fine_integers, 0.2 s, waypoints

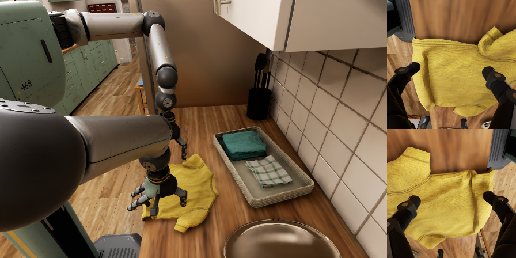R 423 -108 975, -2 17 -99, -100 3 3, 94, tips 0 -57 145, 23 103 129, 0 55 147, -23 103 129. L 424 110 979, -4 -16 -99, 100 1 -4, 94, tips 0 57 145, 23 -103 129, 0 -55 147, -23 -103 129. Base. Camera 524 -529 1524, 0 84 -55, 100 -3 -4
42321,-10816,97504,-21100,21837,2089,9439,0,-5688,14507,2303,10274,12894,0,5521,14687,-2303,10258,12907,42370,10964,97861,21424,21658,-2132,9401,0,5664,14512,2303,-10259,12904,0,-5507,14677,-2303,-10259,12904,0,0,0

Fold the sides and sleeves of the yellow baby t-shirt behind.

41669,-9945,96554,-21299,21686,2255,9508,0,-5704,14497,2303,10280,12874,0,5533,14680,-2303,10250,12915,41649,10069,96733,21641,21474,-2362,9479,0,5707,14506,2303,-10288,12877,0,-5546,14673,-2303,-10288,12877,-16,3,0
